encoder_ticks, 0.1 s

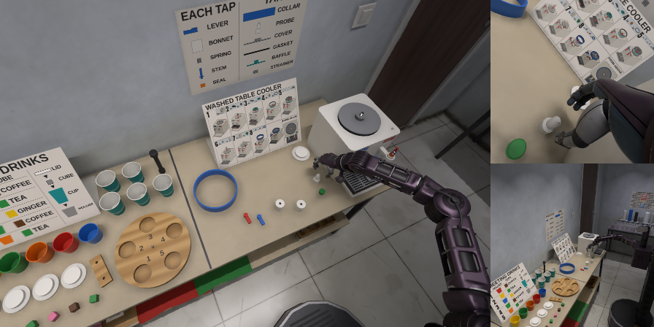R joints 93 39 -104 69 85 -44 19, 657 -199 91, 0 0 -100, 96 27 0, 44, tips 12 11 105, 20 67 105, 5 68 105, -8 34 56, -18 33 50. Torso joints 553. Base. Camera 307 320 988, 48 -23 -85, -40 -91 2
3111,2494,863,2836,3013,1546,2268,44,12,11,105,20,67,105,5,68,105,-8,34,56,-18,33,50,553,0,0,2048

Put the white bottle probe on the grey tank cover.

3103,2491,863,2829,3011,1552,2266,44,13,12,104,20,67,105,5,68,105,-8,34,56,-18,33,49,553,0,0,2048
